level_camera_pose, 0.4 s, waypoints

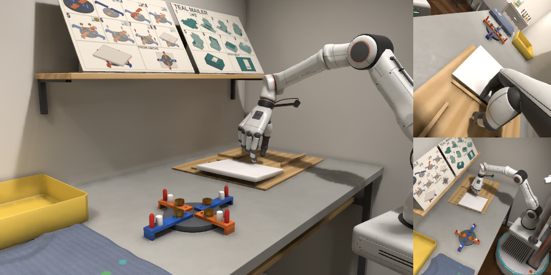R 206 307 1306, 3 97 24, -62 21 -75, 24, tips 21 34 177, 22 97 177, 9 61 106, -14 57 94, -30 56 85. Base. Camera 358, 0 18 98, 100 0 0
R551577577503597524438521425024t500500500i500500500m500500500r500500500l500500500 B500500500

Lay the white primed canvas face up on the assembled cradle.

R548578572503597524438520424025i499503501l501500500 B500499500
